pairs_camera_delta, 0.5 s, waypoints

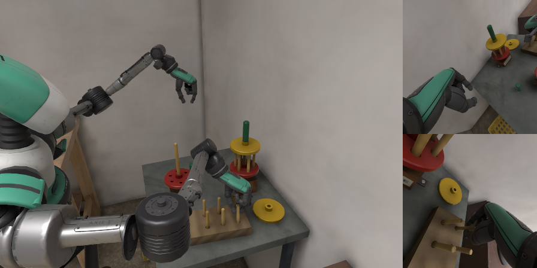R 117 239 800, 3 99 15, 100 -2 -6, 1, tips 15 34 124, 16 56 125, 6 44 71, -10 41 63, -21 40 57. L -56 -141 1056, 4 88 48, -100 0 9, 9, tips 15 -29 124, 16 -64 126, 7 -43 74, -10 -40 66, -21 -39 60. Base. Camera 687, -4 -88 -48

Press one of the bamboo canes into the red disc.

R: position x=-20 y=-73 z=-18 rotation rx=+0.0 ry=-0.2 rz=-0.1 grip=-1 thumb thumb_x=+0 thumb_y=+3 thumb_z=-1 index index_x=+0 index_y=-2 index_z=+0 middle middle_x=+0 middle_y=+0 middle_z=+1 ring ring_x=+0 ring_y=+0 ring_z=+0 little little_x=+0 little_y=+0 little_z=+0 | L: position x=+0 y=+0 z=+0 thumb thumb_x=+0 thumb_y=+0 thumb_z=+0 index index_x=+0 index_y=+0 index_z=+0 middle middle_x=+0 middle_y=+0 middle_z=+0 ring ring_x=+0 ring_y=+0 ring_z=+0 little little_x=+0 little_y=+0 little_z=+0 | base forward=+0 left=+0 turn_left=+0.0
